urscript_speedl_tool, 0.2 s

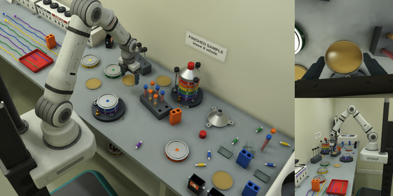R -89 1103 1198, 0 100 1, 75 0 -66, 88. Base. Camera 1203, 0 72 69, 100 0 0

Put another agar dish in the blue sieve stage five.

speedl(in_tool([-0.250, 0.009, -0.111, 0.00, 0.00, 0.00]), a=5)
rq_move(58)
set_base([0.000, 0.000, 0.00])
